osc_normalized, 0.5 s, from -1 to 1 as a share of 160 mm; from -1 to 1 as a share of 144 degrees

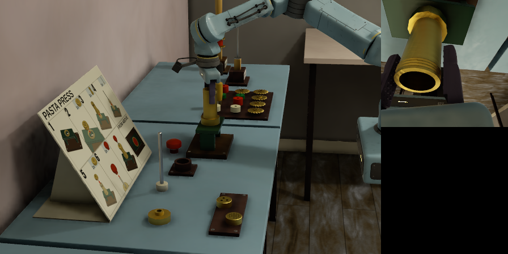R 629 -4 163, 0 0 -100, 35 -94 0, 51. Camera 342 1790 727, 18 -92 -34, -98 -18 -2

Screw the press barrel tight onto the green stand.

[0.087, 0.116, -0.002, -0.001, 0.000, 0.410, -0.43]
